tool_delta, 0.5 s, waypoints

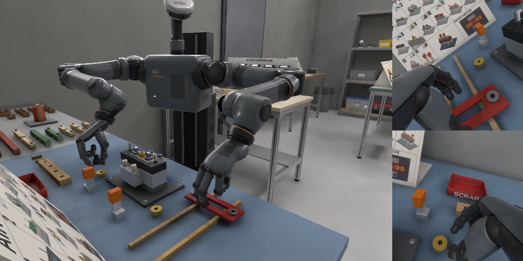R -315 335 721, 23 93 -29, -84 4 -54, 8, tips 17 29 123, 25 63 125, 6 44 75, -13 40 67. L 41 326 530, -6 100 4, 69 1 73, 59, tips 17 -9 123, 27 -84 125, 6 -84 124, -13 -40 67. Base. Camera 375, 0 30 95, 100 0 0

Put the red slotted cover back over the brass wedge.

R500500500500500500500t500500500i500499500m500500499r500500500 L500502524500500500501t500501500i500500500m500500500r500500500 B500500499
